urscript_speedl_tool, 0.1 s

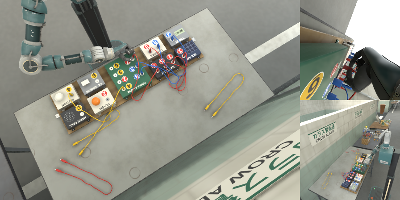R -89 1120 537, 85 41 -33, 33 7 94, 0, tips 18 35 106, 20 56 108, 7 45 63, -10 43 56, -22 42 51. Base. Camera 1187, 0 97 24, 100 0 0

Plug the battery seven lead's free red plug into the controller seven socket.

speedl(in_tool([0.019, 0.003, 0.006, 0.00, 0.00, 0.00]), a=5)
rq_move(255)
set_thumb([0.000, 0.000, 0.000])
set_index([0.000, 0.000, 0.000])
set_middle([0.000, 0.000, 0.000])
set_ring([0.000, 0.000, 0.000])
set_little([0.000, 0.000, 0.000])
set_base([0.000, 0.000, 0.00])
